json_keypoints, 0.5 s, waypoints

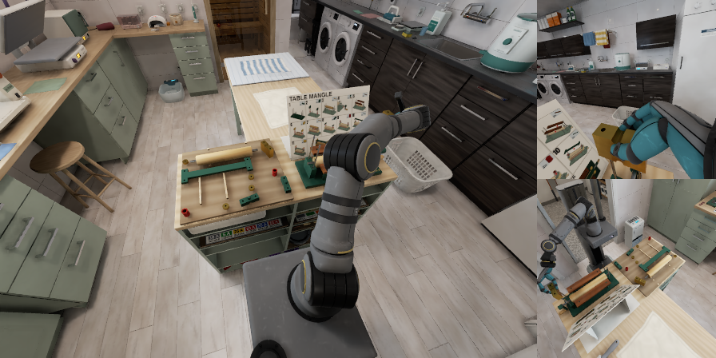R 514 -468 267, 76 1 -65, 0 -100 0, 18, tips 13 22 105, 17 53 106, 4 53 105. Base. Head -13 52. Camera 14 140 685, 60 -14 -79, -23 -97 0
{"arm": {"points": [422.4, -468.9, 344.7, 513.8, -449.0, 267.1, 513.9, -487.5, 267.0], "thumb": [13.0, 22.1, 104.7], "index": [17.5, 52.8, 105.7], "middle": [3.8, 53.5, 105.5]}, "base": [0.0, 0.0, 0.000], "head": [-0.229, 0.906]}

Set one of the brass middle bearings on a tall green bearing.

{"arm": {"points": [422.7, -468.9, 335.2, 513.3, -456.9, 256.6, 513.3, -480.7, 256.4], "thumb": [17.1, 46.3, 96.5], "index": [16.8, 36.6, 99.7], "middle": [4.1, 45.5, 102.3]}, "base": [0.0, 0.1, 0.000], "head": [-0.230, 0.906]}
